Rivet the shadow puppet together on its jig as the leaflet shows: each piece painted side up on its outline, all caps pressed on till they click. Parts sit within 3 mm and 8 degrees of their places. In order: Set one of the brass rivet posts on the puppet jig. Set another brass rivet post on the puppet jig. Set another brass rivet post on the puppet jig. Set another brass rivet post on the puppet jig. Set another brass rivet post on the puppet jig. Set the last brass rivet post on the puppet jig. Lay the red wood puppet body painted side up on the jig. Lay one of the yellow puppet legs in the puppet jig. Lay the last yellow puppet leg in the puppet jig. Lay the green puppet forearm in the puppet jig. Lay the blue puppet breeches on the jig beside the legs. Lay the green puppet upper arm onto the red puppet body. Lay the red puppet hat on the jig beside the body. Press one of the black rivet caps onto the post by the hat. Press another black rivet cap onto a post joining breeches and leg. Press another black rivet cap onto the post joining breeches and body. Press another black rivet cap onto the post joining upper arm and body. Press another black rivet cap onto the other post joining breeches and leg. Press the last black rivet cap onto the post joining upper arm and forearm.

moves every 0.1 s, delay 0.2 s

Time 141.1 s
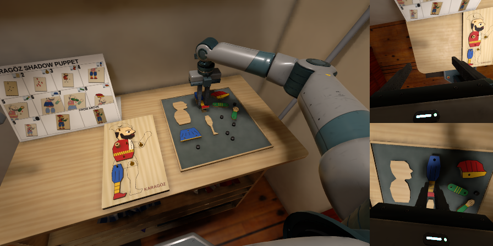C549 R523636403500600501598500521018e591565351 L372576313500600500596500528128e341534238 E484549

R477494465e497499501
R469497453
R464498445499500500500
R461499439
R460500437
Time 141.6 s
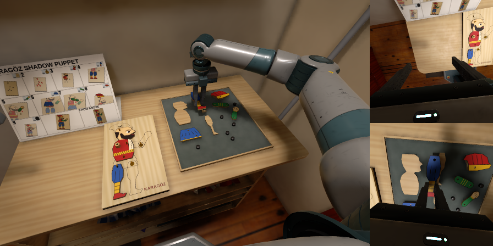C549 R515632392500600501598500521018e590565351 L372576313500600500596500528128e341534238 E484549

R460499437
R459499437e475507505
R460499437e469505506
R459500437
R459499437
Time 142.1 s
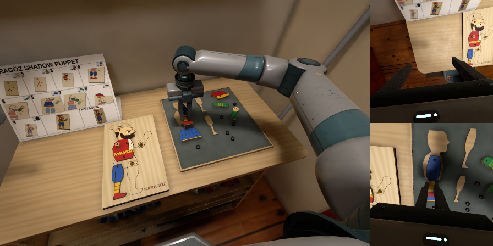C549 R499632368500600501598500521018e582568353 L372576313500600500596500528128e341534238 E484549

R459499437
R460499437
R460500437
R460500437
R460499437
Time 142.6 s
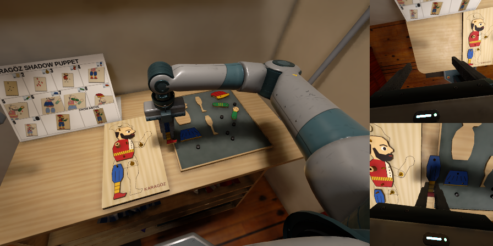C549 R483632343501600500598499521018e565571355 L372576313500600500596500528128e342534239 E484549

R460499437
R460500438
R462504441
R466509447e448512487
R474512459e460511488
